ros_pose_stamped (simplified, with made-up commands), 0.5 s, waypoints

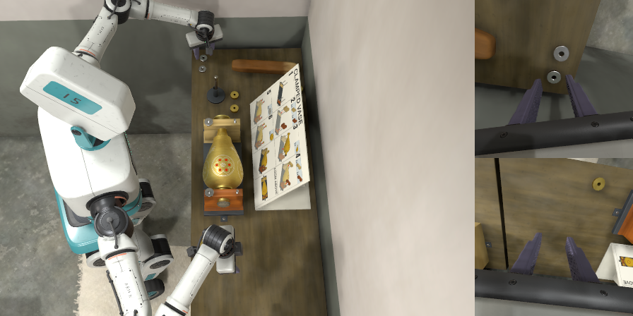R 344 -390 178, 18 -6 -98, 31 95 0, 46. L 515 461 41, 0 19 -98, -100 -3 0, 46. Base. Camera 199 -742 1769, 15 39 -91, 94 -34 2
right_pose: {position: {x: 0.3439, y: -0.3902, z: 0.1780}, orientation: {x: 0.154, y: 0.984, z: -0.013, w: 0.094}}
right_gripper: {position: 0.0464}
left_pose: {position: {x: 0.5155, y: 0.4605, z: 0.0414}, orientation: {x: -0.713, y: 0.695, z: 0.069, w: 0.067}}
left_gripper: {position: 0.0456}
base: {forward: 0.0000, left: 0.0000, turn_left: 0.000}

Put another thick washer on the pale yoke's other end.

left_pose: {position: {x: 0.5151, y: 0.4620, z: 0.0239}, orientation: {x: -0.713, y: 0.695, z: 0.069, w: 0.066}}
base: {forward: -0.0001, left: 0.0000, turn_left: 0.000}
